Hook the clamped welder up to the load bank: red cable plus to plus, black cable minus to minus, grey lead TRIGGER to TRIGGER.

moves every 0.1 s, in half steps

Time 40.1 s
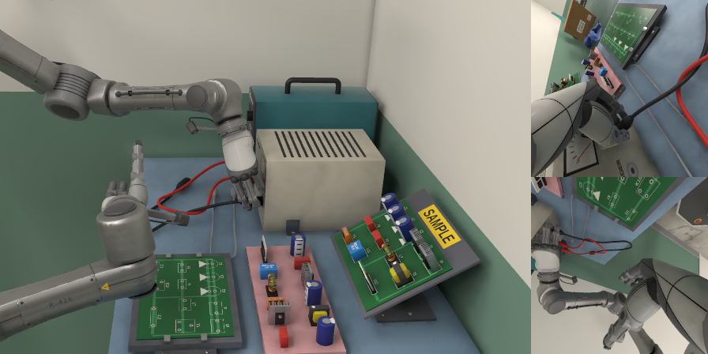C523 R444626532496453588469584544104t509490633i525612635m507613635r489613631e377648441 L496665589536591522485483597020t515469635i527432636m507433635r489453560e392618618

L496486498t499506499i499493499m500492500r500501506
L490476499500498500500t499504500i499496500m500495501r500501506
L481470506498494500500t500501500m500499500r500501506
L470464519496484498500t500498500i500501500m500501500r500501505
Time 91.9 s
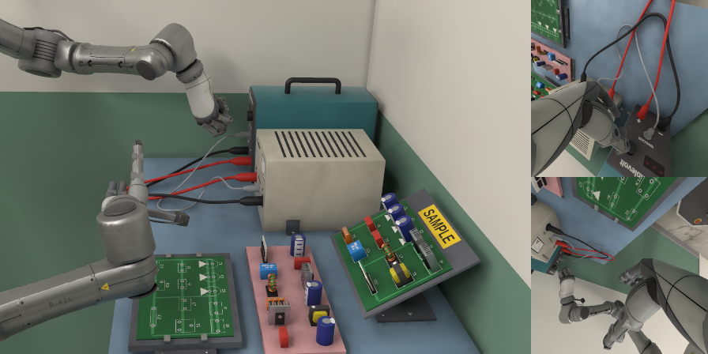C523 R444626532495453588469584544104t509490633i525612635m507613635r489613631e377648441 L478636639558551564488428568012t517469622i518429623m507453579r489456570e368605650

L482464448m500500501r500500501
L491480473
hold
L498498496
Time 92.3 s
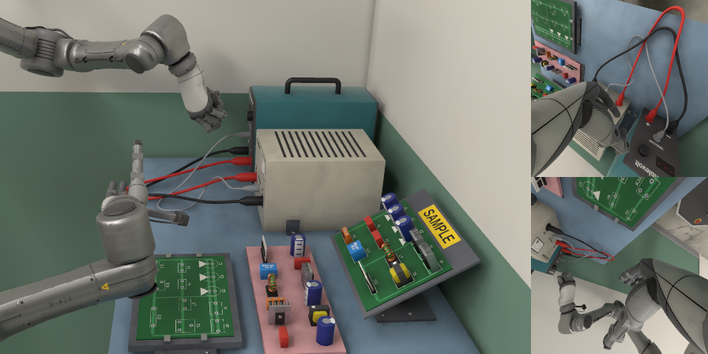C523 R444626532495453588469584544104t509490633i525612635m507613635r489613631e377648441 L475632632557551564488428568012t516469622i518429623m507453580r489456571e369604649

hold
hold
hold
hold
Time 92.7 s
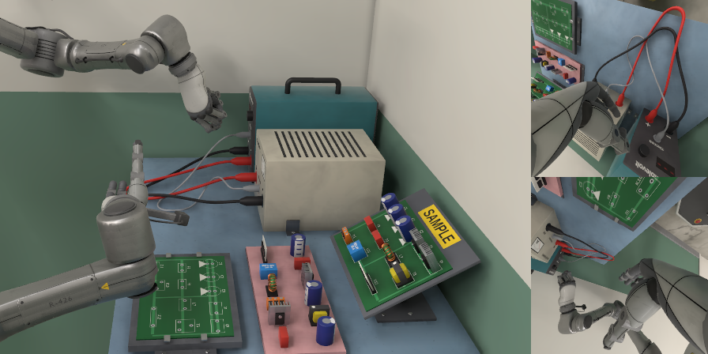C523 R443626532496453588469584544104t509490633i525612635m507613635r489613631e377648441 L475632632557551564488428568012t516469622i518429623m507453580r489456571e369604649

hold
hold
hold
hold
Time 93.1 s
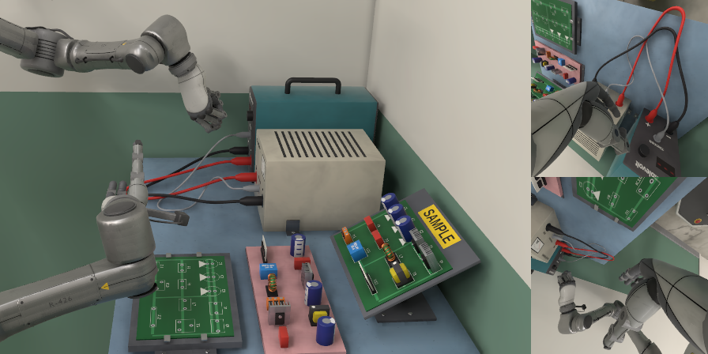C523 R444626532496453588469584544104t509490633i525612635m507613635r489613631e377648441 L476632632557551564488428568012t516469622i518429623m507453580r489456571e369604649

done
